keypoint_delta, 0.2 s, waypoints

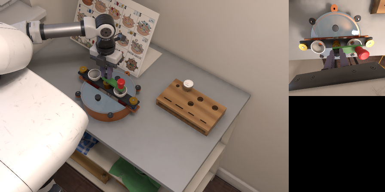R -140 964 838, -5 99 -10, 89 0 -45, 17. Base. Camera 1949, 0 80 61, 100 -1 0

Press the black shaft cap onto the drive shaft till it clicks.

R500496500515500493485500508
